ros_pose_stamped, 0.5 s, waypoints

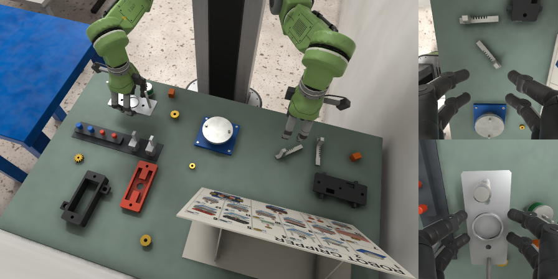R 446 -156 870, 1 0 -100, -100 0 -1, 52, tips 18 -35 146, 18 33 147, -18 33 147, -18 -35 147. L 439 326 950, 0 0 -100, 100 0 0, 50, tips 18 33 147, 18 -33 147, -18 -33 147, -18 33 147. Base. Camera 887 234 1603, -46 -15 -88, -30 96 -1
right_pose: {position: {x: 0.4458, y: -0.1564, z: 0.8702}, orientation: {x: -0.706, y: 0.709, z: -0.005, w: 0.001}}
right_gripper: {position: 0.0521}
right_thumb: {thumb_x: 0.0184, thumb_y: -0.0347, thumb_z: 0.1464}
right_index: {index_x: 0.0184, index_y: 0.0335, index_z: 0.1466}
right_middle: {middle_x: -0.0184, middle_y: 0.0335, middle_z: 0.1466}
right_ring: {ring_x: -0.0184, ring_y: -0.0347, ring_z: 0.1466}
left_pose: {position: {x: 0.4389, y: 0.3258, z: 0.9503}, orientation: {x: -0.707, y: -0.707, z: -0.001, w: 0.001}}
left_gripper: {position: 0.0503}
left_thumb: {thumb_x: 0.0184, thumb_y: 0.0332, thumb_z: 0.1467}
left_index: {index_x: 0.0184, index_y: -0.0330, index_z: 0.1468}
left_middle: {middle_x: -0.0184, middle_y: -0.0330, middle_z: 0.1468}
left_ring: {ring_x: -0.0184, ring_y: 0.0331, ring_z: 0.1468}
base: {forward: 0.0000, left: 0.0000, turn_left: 0.000}

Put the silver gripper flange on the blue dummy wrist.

right_pose: {position: {x: 0.4469, y: -0.0061, z: 0.8937}, orientation: {x: -0.709, y: 0.705, z: -0.001, w: 0.003}}
right_gripper: {position: 0.0373}
right_thumb: {thumb_x: 0.0184, thumb_y: -0.0218, thumb_z: 0.1434}
right_index: {index_x: 0.0184, index_y: 0.0135, index_z: 0.1417}
right_middle: {middle_x: -0.0184, middle_y: 0.0135, middle_z: 0.1416}
right_ring: {ring_x: -0.0184, ring_y: -0.0137, ring_z: 0.1416}
left_pose: {position: {x: 0.4392, y: 0.3265, z: 0.9499}, orientation: {x: -0.707, y: -0.707, z: -0.001, w: 0.001}}
left_gripper: {position: 0.0505}
left_thumb: {thumb_x: 0.0184, thumb_y: 0.0335, thumb_z: 0.1468}
left_index: {index_x: 0.0184, index_y: -0.0334, index_z: 0.1469}
left_middle: {middle_x: -0.0184, middle_y: -0.0334, middle_z: 0.1469}
left_ring: {ring_x: -0.0184, ring_y: 0.0335, ring_z: 0.1469}
base: {forward: -0.0002, left: 0.0001, turn_left: 0.000}
